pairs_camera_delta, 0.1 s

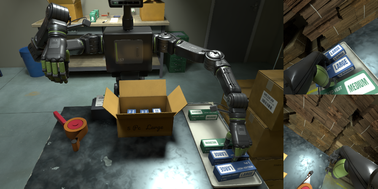R -277 -62 703, 0 85 53, 5 53 -85, 20, tips 15 30 125, 21 64 125, 4 64 126, -12 65 122, -27 67 109. L 364 247 808, -10 85 51, -8 -52 85, 30, tips 15 -15 124, 15 -77 125, 6 -43 75, -10 -40 66, -22 -39 60. Base. Camera 680, 0 -85 -53

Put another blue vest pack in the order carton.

R: position x=+0 y=+0 z=+0 rotation rx=+0.1 ry=+0.0 rz=+0.0 grip=+1 thumb thumb_x=+0 thumb_y=+0 thumb_z=+0 index index_x=+0 index_y=+0 index_z=+0 middle middle_x=+0 middle_y=+0 middle_z=+0 ring ring_x=+0 ring_y=+0 ring_z=+0 little little_x=+0 little_y=+0 little_z=+0 | L: position x=+1 y=+4 z=+4 rotation rx=+0.1 ry=+0.0 rz=+0.0 grip=+1 thumb thumb_x=+0 thumb_y=+1 thumb_z=+0 index index_x=+0 index_y=-2 index_z=+0 middle middle_x=+0 middle_y=+0 middle_z=+0 ring ring_x=+0 ring_y=-1 ring_z=+0 little little_x=+0 little_y=+0 little_z=+0 | base forward=+0 left=+0 turn_left=+0.0
